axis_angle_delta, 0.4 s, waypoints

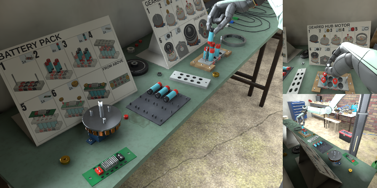R 619 256 151, -48 43 -77, 66 75 1, 6, tips 20 40 149, 21 74 150, 8 54 76, -13 51 67. Base. Camera -537 393 642, 79 12 -60, 14 -99 -1

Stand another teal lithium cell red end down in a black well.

position: 0.0 0.1 -1.8; rotation: -0.96 -0.29 0.02 0.6; gripper: 0.0; thumb: 0.2 1.3 -0.3; index: 0.2 -1.1 -0.4; middle: 0.0 -0.1 0.1; ring: 0.0 0.0 0.0
base: 0.0 0.0 0.0
